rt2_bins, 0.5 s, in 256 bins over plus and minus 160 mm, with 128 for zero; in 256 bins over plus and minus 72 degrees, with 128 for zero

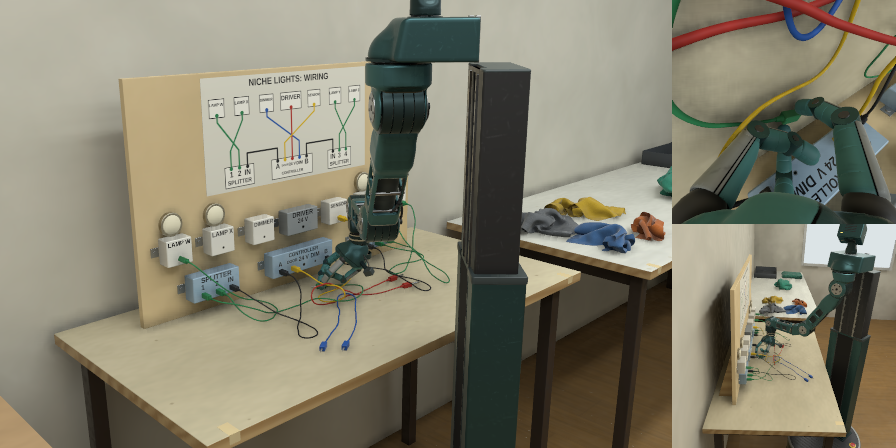R 252 -427 9, 64 7 -77, 76 8 64, 35, tips 0 29 106, 21 12 152, -21 12 153. Base. Camera 151 1479 735, 4 -96 -28, -100 -4 -1

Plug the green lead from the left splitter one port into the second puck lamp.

0 128 128 128 128 128 128 241 128 128 128 113 119 120 143 119 120 128 128 128
